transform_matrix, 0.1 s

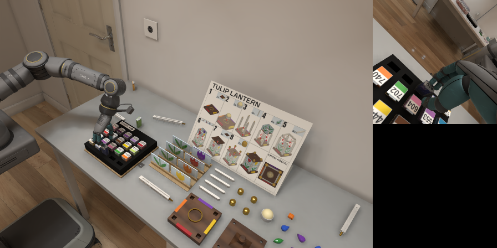R 343 -313 904, 11 0 -99, -99 1 -11, 27, tips 12 20 104, 18 60 105, 3 58 105. Base. Camera -60 -978 1627, 62 44 -65, 61 -79 5
matrix: -0.014 -0.994 0.109 0.343 -1.000 0.014 -0.003 -0.313 0.001 -0.109 -0.994 0.904; gripper: 0.027; thumb: 0.012 0.020 0.104; index: 0.018 0.060 0.105; middle: 0.003 0.058 0.105
base: 0.000 0.000 0.000

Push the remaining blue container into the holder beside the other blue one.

matrix: -0.014 -0.994 0.112 0.343 -1.000 0.013 -0.005 -0.313 0.004 -0.112 -0.994 0.889; gripper: 0.026; index: 0.018 0.059 0.106
